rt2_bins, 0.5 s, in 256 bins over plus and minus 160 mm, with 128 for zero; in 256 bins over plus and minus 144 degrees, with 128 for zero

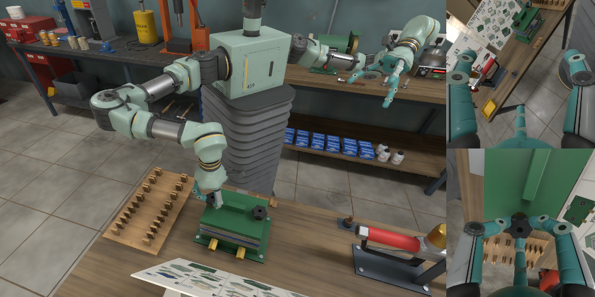R 391 -373 155, 0 0 -100, 46 -89 0, 30, tips 0 -24 146, 20 11 146, -19 10 146. L 434 218 403, 14 -78 -61, -98 -18 0, 142, tips 0 82 147, 71 -41 147, -71 -41 147. Base. Camera 791 -562 747, -65 37 -66, 50 87 0

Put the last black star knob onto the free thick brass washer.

0 128 128 129 128 128 121 228 128 127 129 130 130 130 126 129 130 128 128 128 128 128 128 0 128 128 128 128 128 128 128 128 128 128 128 128
